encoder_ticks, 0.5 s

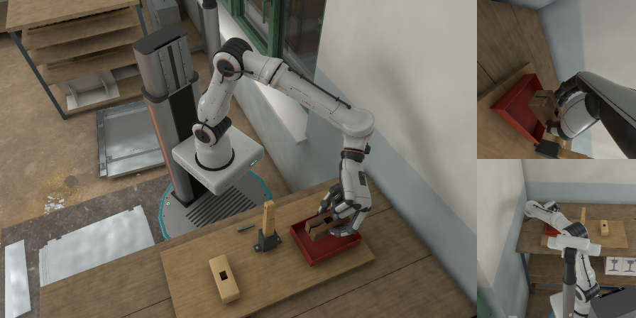R joints -17 13 97 -79 80 24, 635 -26 130, -21 -60 -77, 94 -35 2, 46, tips 22 31 176, 33 98 178, 9 98 178, -14 60 80, -31 60 72. Torso joints 325. Camera 812 -535 1031, -47 42 -78, 71 70 -4
1858,2200,3151,1148,2953,2317,46,22,31,176,33,98,178,9,98,178,-14,60,80,-31,60,72,325

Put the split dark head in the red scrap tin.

1859,2231,3200,1136,2899,2410,31,23,57,170,32,86,175,8,86,174,-15,61,80,-31,60,72,325
